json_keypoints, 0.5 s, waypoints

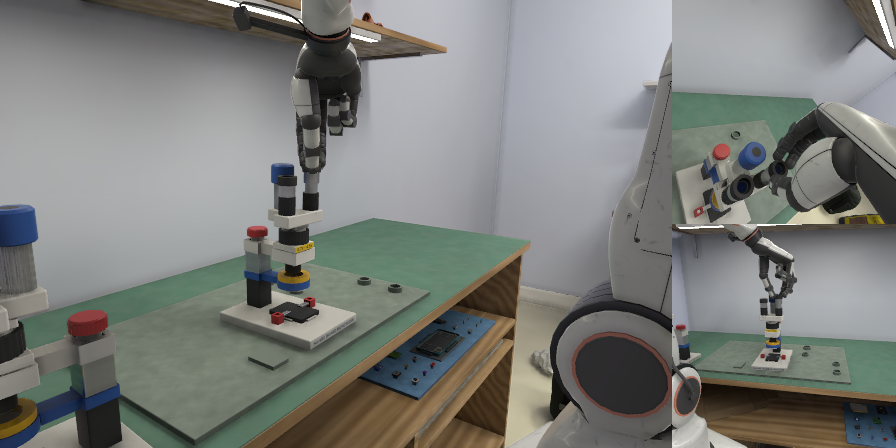R 559 38 299, 7 -4 -100, 85 -53 8, 20, tips 22 47 176, 33 89 178, 8 88 177, -14 61 80, -31 60 72. Base. Camera -117 462 359, 80 -56 -21, -57 -82 1
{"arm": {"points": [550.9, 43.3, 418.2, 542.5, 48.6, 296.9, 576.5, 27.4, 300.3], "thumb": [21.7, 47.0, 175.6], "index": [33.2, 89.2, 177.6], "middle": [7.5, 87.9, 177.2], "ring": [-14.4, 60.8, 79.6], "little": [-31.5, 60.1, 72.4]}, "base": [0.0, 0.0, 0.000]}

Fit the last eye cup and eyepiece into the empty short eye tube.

{"arm": {"points": [552.0, 44.1, 401.6, 549.9, 45.5, 281.0, 571.2, 32.2, 283.1], "thumb": [23.6, 78.0, 163.6], "index": [31.2, 73.2, 172.6], "middle": [7.5, 72.9, 170.2], "ring": [-14.9, 60.6, 79.0], "little": [-31.0, 60.0, 72.4]}, "base": [-0.1, 0.0, 0.000]}
